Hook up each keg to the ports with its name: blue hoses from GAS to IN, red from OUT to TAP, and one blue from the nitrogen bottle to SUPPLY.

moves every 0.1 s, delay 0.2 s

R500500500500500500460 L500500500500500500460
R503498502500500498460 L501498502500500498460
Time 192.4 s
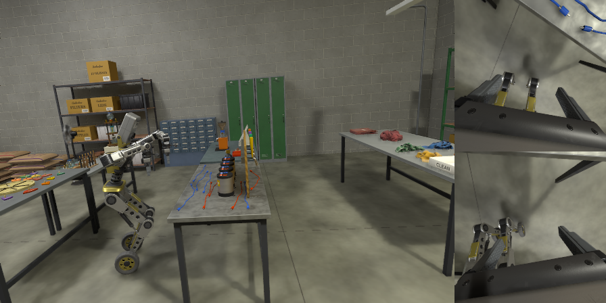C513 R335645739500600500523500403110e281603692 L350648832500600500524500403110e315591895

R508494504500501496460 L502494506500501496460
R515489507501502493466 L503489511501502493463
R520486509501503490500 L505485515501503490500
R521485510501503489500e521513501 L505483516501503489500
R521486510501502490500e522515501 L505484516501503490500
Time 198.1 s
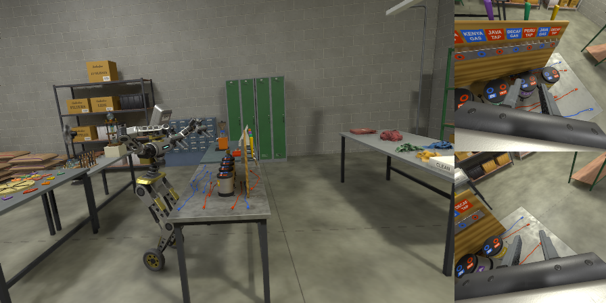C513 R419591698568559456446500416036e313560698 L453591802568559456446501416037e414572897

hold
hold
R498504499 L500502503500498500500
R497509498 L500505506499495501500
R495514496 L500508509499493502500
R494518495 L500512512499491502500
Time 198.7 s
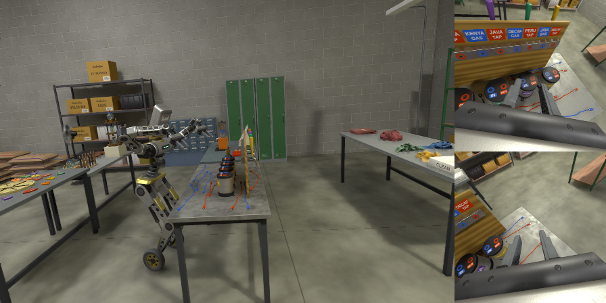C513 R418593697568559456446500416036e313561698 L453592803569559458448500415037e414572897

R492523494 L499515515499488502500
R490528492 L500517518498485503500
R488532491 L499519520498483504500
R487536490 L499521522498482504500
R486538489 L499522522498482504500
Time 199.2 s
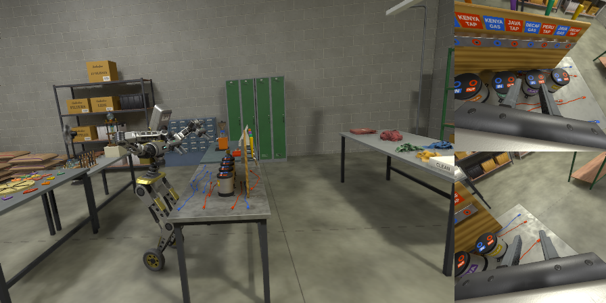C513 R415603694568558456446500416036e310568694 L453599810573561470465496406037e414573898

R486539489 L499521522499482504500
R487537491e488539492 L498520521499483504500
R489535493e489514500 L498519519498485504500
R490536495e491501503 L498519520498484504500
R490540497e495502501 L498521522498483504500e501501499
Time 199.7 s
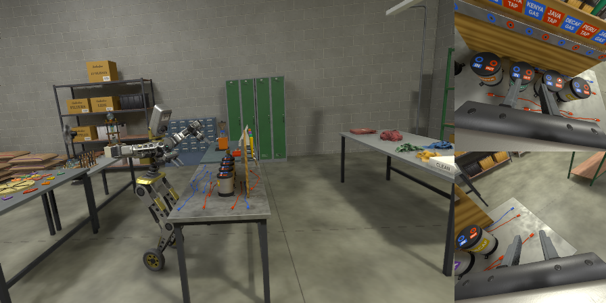C513 R407626688568558456446501416036e302590687 L451611823575566495501491400037e415575898

R494542502 L497521522499483504500
R499542510501501501500 L497521522499482504500
R505537516502504501500 L497521521498482503500
R508529519503508501500 L497519519498484503500
R510522522503511502500e534587502 L497519519498485504500
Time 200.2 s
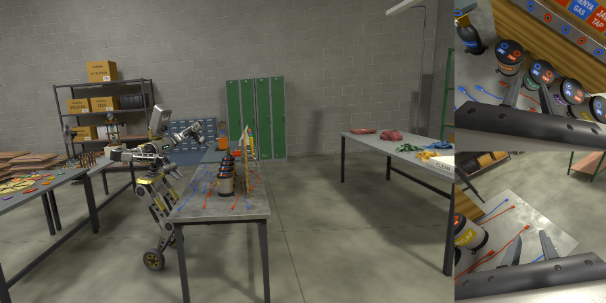C513 R404645689568559456445500416036e303597685 L450622834569571514531489406037e416577898

R513518525504512503500e546580512 L497520520498484504500
R517515528505513503500e555565518 L497521522498482504500
R517513530506514503500e559544520 L496522522499482504500
R517511531506514503500e558526519 L496522521498482504500
R517510531506514503500e556514519 L496521521498482504500
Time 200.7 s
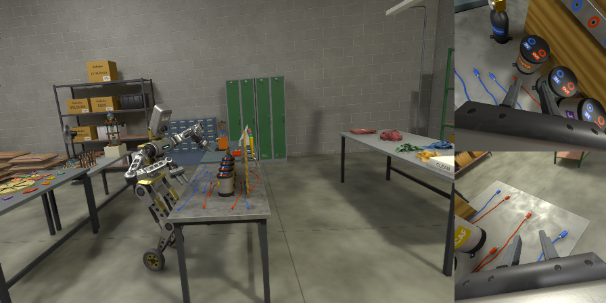C513 R411658704554566447428504431036e330642691 L448634846555577533563488423037e418583900

R517509530505513503500e552501516 L496520520498483504500
R515508526504511502500e545477503 L496518517498486503500
R512507521504509502500e539462497 L497515514499488502500
R510507519505510502500e535464501 L497514514499488503500
R513509524505511502500e538471511 L496517516498485503500
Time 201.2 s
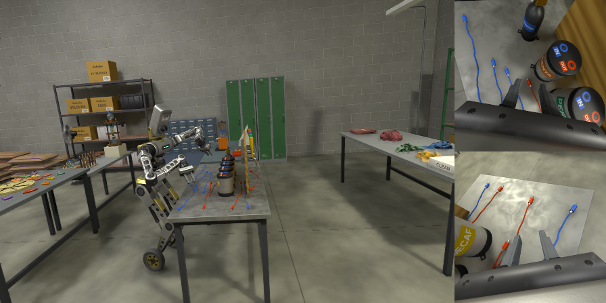C513 R420663719539572443414506449036e353642697 L446644856539581544583490445037e417587903

R515510528505513503500e540477519 L496521519498483503500
R516510530506514503500e538485525 L495522520498483504500
R516512530506514503500e533492528 L495522519498482504500
R516514530506513503500e529494529 L495525519498482504500
R515515528506512502500e525493528 L495528520498483504500
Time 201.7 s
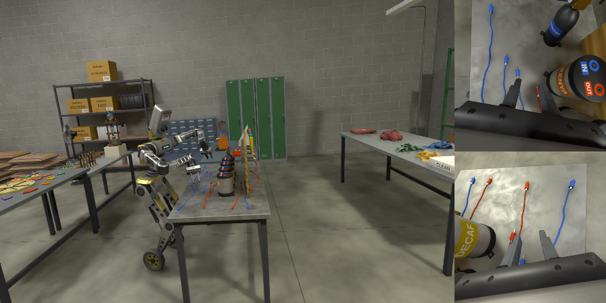C513 R427668732522579442405505471036e374627705 L443655865520584550596494471037e416593907

R513516524505511502500e520495525 L496533522498487503500
R510516520504510502500e515497522 L497537521499492502500
R507516514504509501500e511498517 L498535516
R505515509503507501500e507497511 L499529510
R502514505503505501500e504498506 L499522505
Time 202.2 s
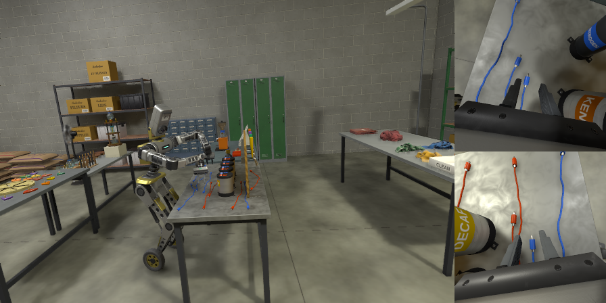C513 R434676747504584447400501494036e387624720 L441672877501587550600500498037e413600912

R501510502502503500500e502499503 L500515502
R500505500e500499500 L500507500
L500502500
hold
hold
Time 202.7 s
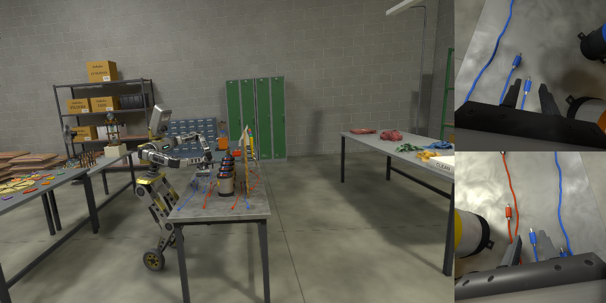C513 R435682749499587450400500503036e389623723 L440682880500587550600500499037e413604912

R500507501500501500500e501499502 L499507500
R499515501e503498504 L499515500
R500519501500501500500 L500519500500501499500
R500519500500502500500 L500519500
R499517501 L500517499
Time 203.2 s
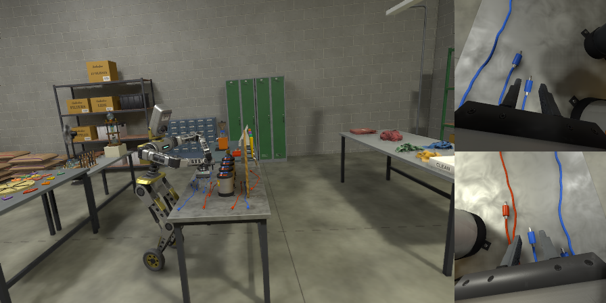C513 R435688750498586450400500504036e390623725 L440688880501586550600500498037e415606910

R500514500 L500514500
R500510500 L500510500e500508499
R500507500 L500506500e499507501
L500503500e499504501
R500501500 L500501500
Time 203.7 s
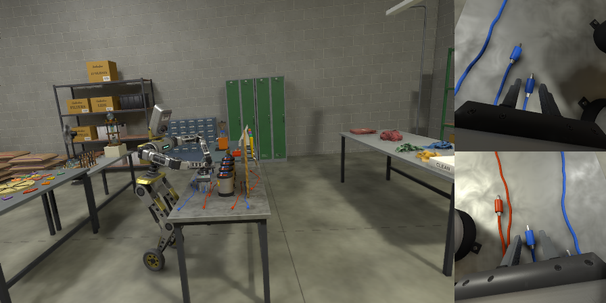C513 R435694750497586450400500505036e390626726 L440694880502586550600500498037e416609909

hold
hold
R500500500500500500464 L500500500500500500463
hold
hold
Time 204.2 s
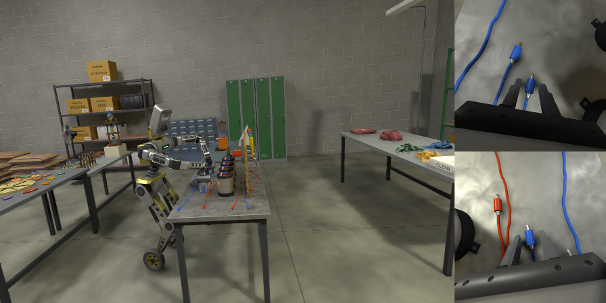C513 R435695750497586450400500505027e389627727 L440695880502587550600499498031e415610909

hold
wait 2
R500492500 L500493500
R501484500 L500486500
R502476502 L501479499
R502470504501500500500 L501473499500501500500
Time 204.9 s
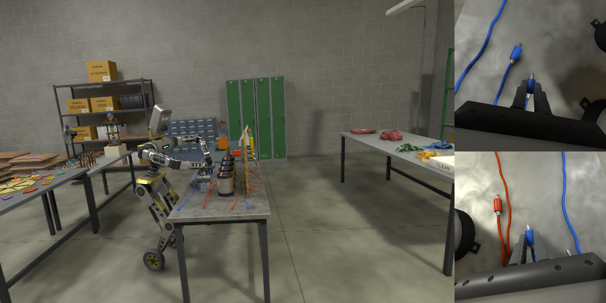C513 R435693750498586450400500505015e390625726 L440693880502586550600499498015e415609910

R504463508504501498500e504475496 L503466500500504500500
R506459511508503496500e504466495 L504461499500507501500
R507461513511506495500e500469493 L505462499500512501500
R507465514514507493500e495479488 L506465498500515500500
R507469514515507492500e493487486 L507467498500517500500
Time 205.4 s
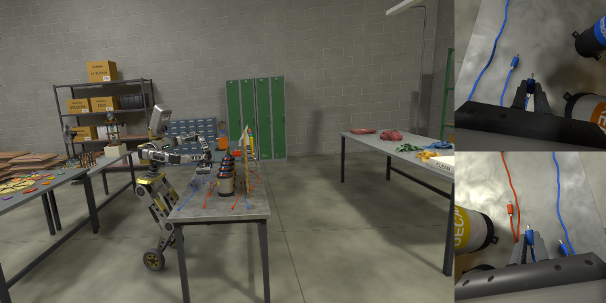C513 R437674754500590457400504509015e391611723 L442675879506587549599500489015e410603915

R508471515516507492500 L506469498501517500500
R510471517516507492500 L507469498501517500500
R511473519515507492500 L508470498500517500500
R511476522515507492500 L509470497500517500500
R513478525515507492500 L510471496500517500500e492492506
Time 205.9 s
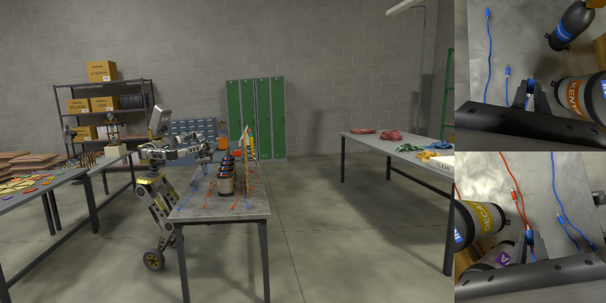C513 R441658762508598483403512523015e388606718 L445659879520587546592500461015e406600919

R514480527515507492500 L512471496500517500500e493491504
R515483529516507492500 L515472495500517500500
R516487531516507492500 L518474494500518500500
R516490532515507491500 L520477493500518500500
R517492532515507491500 L523479493500517500500
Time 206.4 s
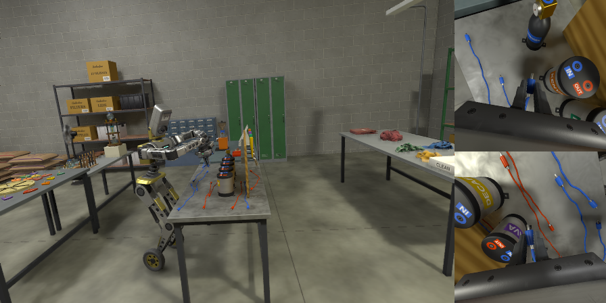C513 R448646776522597509410517540015e388606718 L451643877534587537574500433015e402596921

R517494532516507492500 L526482492500517499500
R517496532516507492500 L528486491500517499500
R517497532515507491500 L529489491501517500500
R517498532515507491500 L530492490500518500500
R517499532516507492500 L530494490500518499500
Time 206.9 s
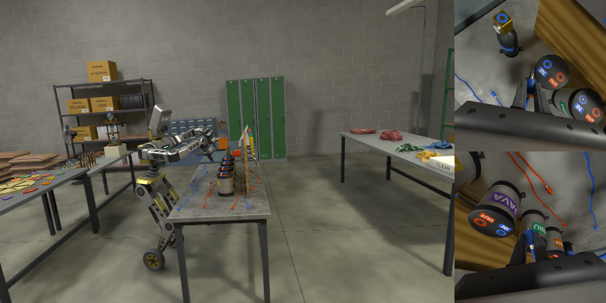C513 R457642794539586533419515557015e390611722 L465632873544587524548499412015e402594920

R518499531516507492500 L530495491500517499500
R520499530515507492500 L531496491500517500500
R522499530515507491500 L533497492500517500500e509494490
R524499531515507492500 L535498492500517499500
R529501531512506494500 L537499493500513499500
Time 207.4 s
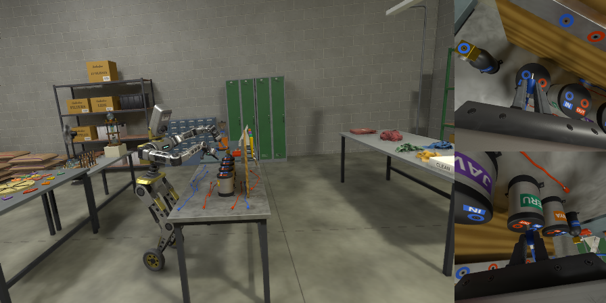C513 R468641813558564550431506572015e393622731 L483628867549587506513500401015e408592915

R532503529508504495500 L538501494500508500500
R531504523 L534502496
R527504516501501499500 L527502497
R521502510 L520501498
R515502505 L514501499
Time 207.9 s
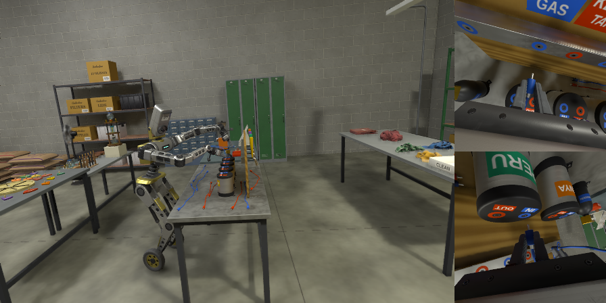C513 R484643829567550555437500577015e396624750 L503629865550587498496500400015e417590905

R508501502 L507501500
hold
hold
hold
hold
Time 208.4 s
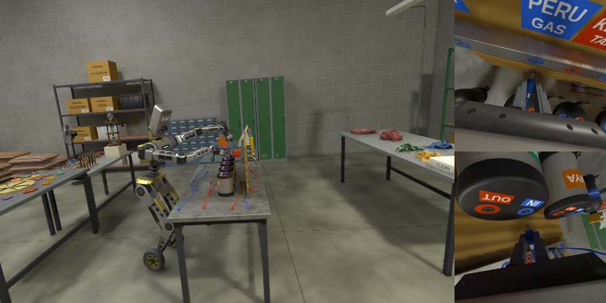C513 R489643831567550555437500578015e397623755 L508629864550586498496500400015e419591902

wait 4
R496504498 L503496500500501500500
R492508496 L507492500
R493510497 L509493499
R496508499 L508496499
R498508500 L507499500
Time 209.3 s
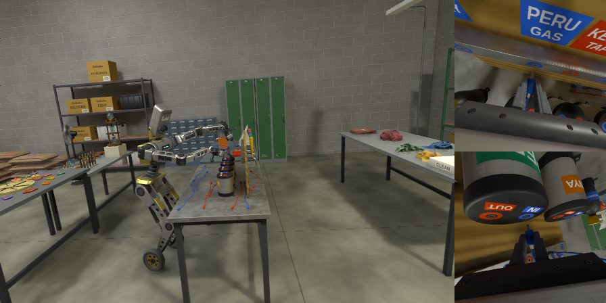C513 R487646830567550555437500578015e396624753 L510627864550586497496500400015e420590901

R500507500 L507500500
R501506500499500500500 L506500499
R500505501 L505500500
R499506500 L506500500500500499500
R500509500499500502500 L507500500
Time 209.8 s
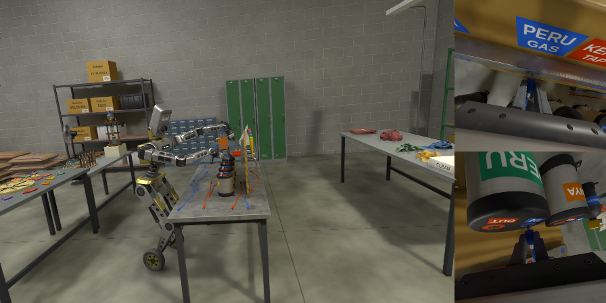C513 R487650830567550554437500578015e396627752 L514626864550586498496500400015e422590897

R500513499 L509500500500500498500
R500515499498500503500 L510500501
R500513499 L508500501
hold
hold
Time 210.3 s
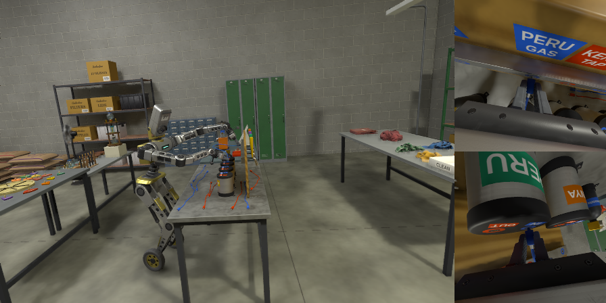C513 R486651830567550554437501577015e395627753 L515626864550587497495500400015e423590894

R500516499498500504500 L509500501500499497500
R500518498 L511499500500499496500
R500521498497500505500 L512499500
R500523497497500506500 L513500500500500496500
R500524497 L514500501499500495500
R500525497496501507500 L515500501
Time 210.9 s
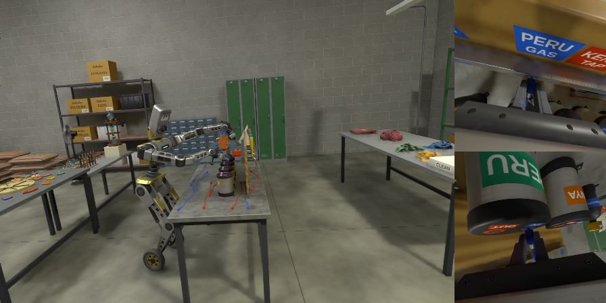C513 R486652830567550555436501577015e395628753 L516626864550586498496500400015e424590893

R501527497 L516501500500500495500
R501528497496500507500 L517501500500500494500
R501530497496500507500 L519501500
R501532496496500508500 L520501500
hold
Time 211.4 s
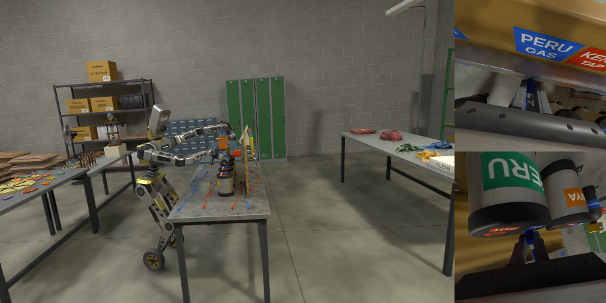C513 R486652830567551554436502577015e395628754 L516626864551586497495500400016e424590893

R500528496496501507500 L516501500
R500518498497501504500 L510501501500500497500
R500508499499501502500 L505501501500500499500
R501500500500500501500 L501501500500499501500
R501494500501500499500 L498501500500499501500
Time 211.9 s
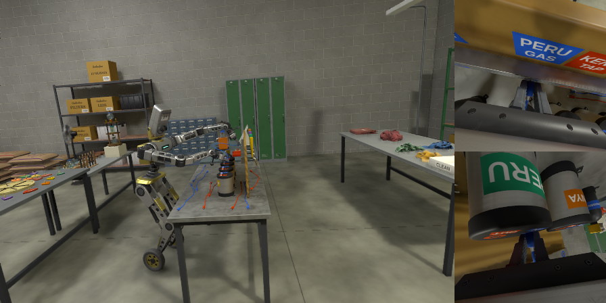C513 R486653830567551554437501578015e395628753 L517626864551586497495500400015e424590893

R501493500 L497501500500500501500
hold
R501498500500500499500 L500501500500500500500
R501502499500500500500 L503501500
R501500499 L501501500
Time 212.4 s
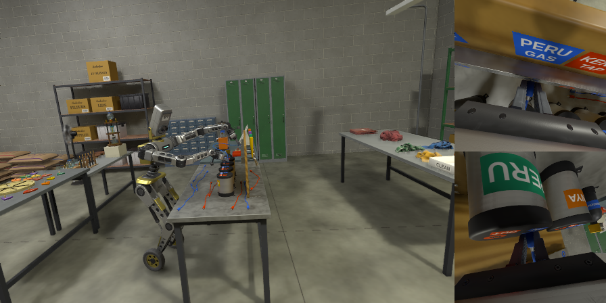C513 R486653830566552554437500577015e395628752 L517626864551586497495500400015e423590894

R500497500501500499500 L499501501
R500496500
L498501501500500501500
hold
hold
R499499500500500500500
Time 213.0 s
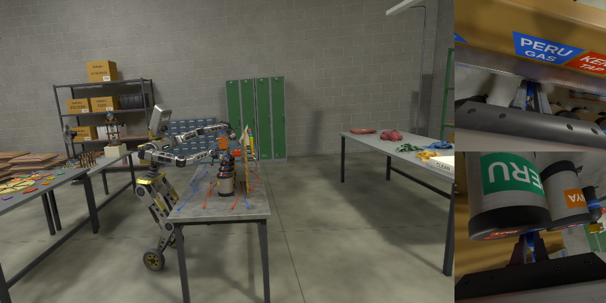C513 R486653830566551554437500577015e395628752 L517626864551586497495499400015e423590894

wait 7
R499499500500500500510
R499499500500500500508
hold
R500502499
R500501500
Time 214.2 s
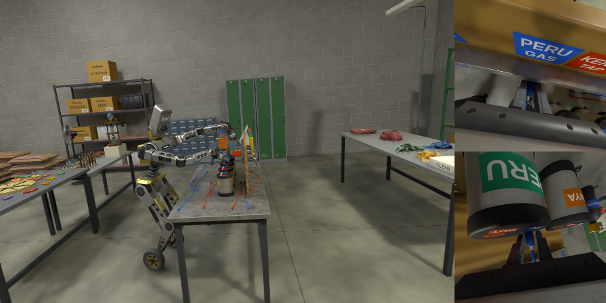C513 R486653830566551554437500577023e395628752 L517626864551586497495499400015e423590894

R501494501
R502487501501500499500
R502484502
R502485502
R501487502
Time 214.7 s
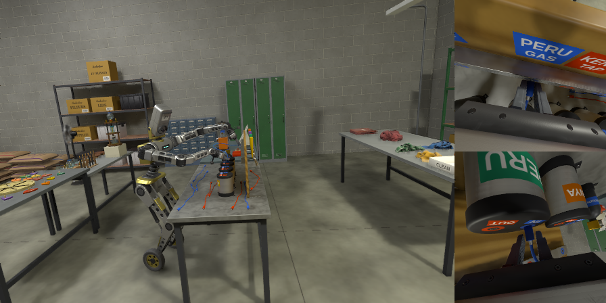C513 R487648830567550555437500577023e396626753 L517626864551586497495499400015e423590894

R501491501
hold
R500499500
R500500500500500500486
hold
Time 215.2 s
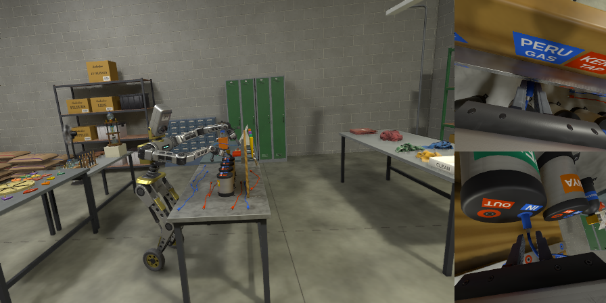C513 R487644831567550555437500577023e397624753 L517626864551586497495499400015e423590894

hold
R499499500
hold
R500503500499500500500
R500508500499500501500
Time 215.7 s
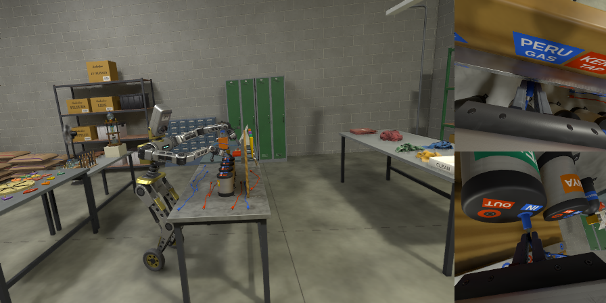C513 R487644831567550555437500577008e396624753 L517626864551586497495499400015e423590894

R500512499499500502500
R500512499498500502500
R499515498497501503500
R499519497497501504500
R500522497
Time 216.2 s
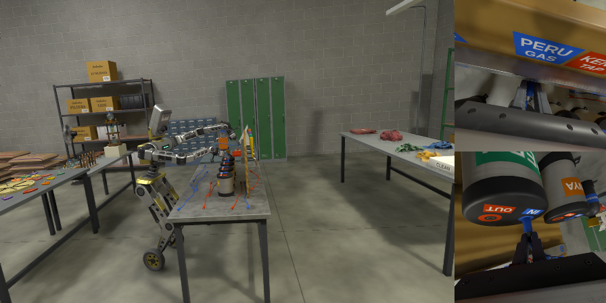C513 R488646831566551554436500577008e396624754 L517626864551586497495499400015e423590894

R500525496496500505500
R500528496
R500531496495501507500
R499532495
hold
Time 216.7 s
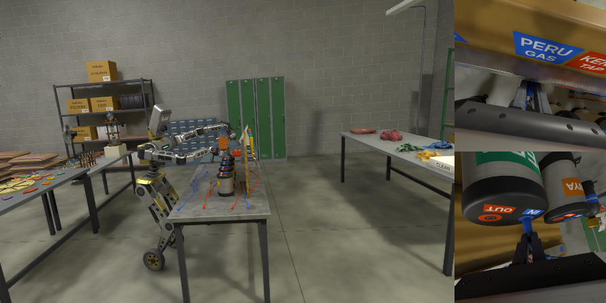C513 R488646831566551555436501577008e396624755 L517626864552586497495499400015e424590894

R500526496497501505500
R500516498499501503500
R500509499499501502500
R500505499499501501503
R500503500499500501503
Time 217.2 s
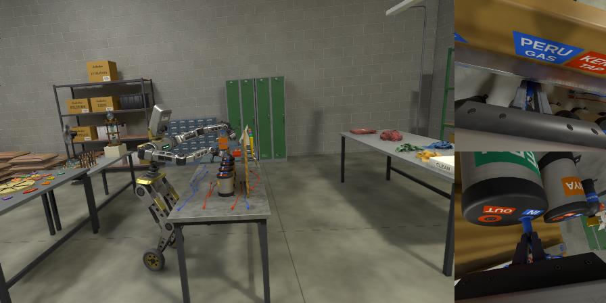C513 R487646831567550555437500577008e396625753 L517626864552586497495499400015e423590894

R500503500499500502496
hold
R499503500499500501497
hold
hold
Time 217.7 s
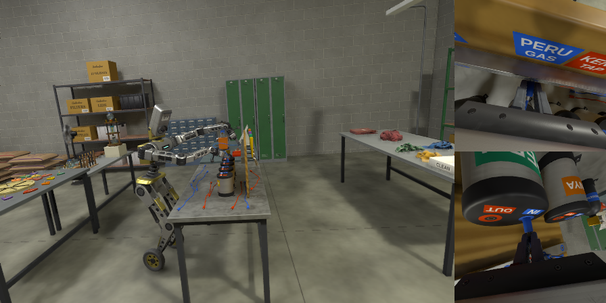C513 R488646830567550555437500577005e396625753 L517626864551586497495499400015e423590894

R499501500
R499499501500500500500
R499498501501500499508
hold
R499499501500500500500
